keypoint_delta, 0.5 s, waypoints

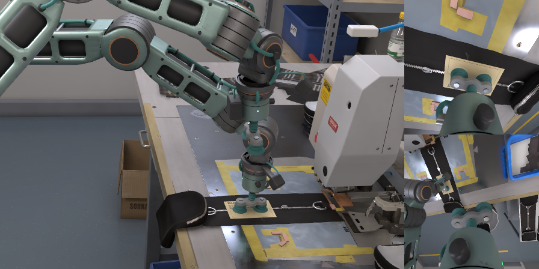R 135 537 1082, 8 99 11, 17 10 -98, 40. L 170 796 1263, -1 100 1, -98 -1 -18, 40. Camera 797, 3 44 90, 100 -8 0

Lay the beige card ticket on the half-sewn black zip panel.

R500500500 L431415524573507493568473494
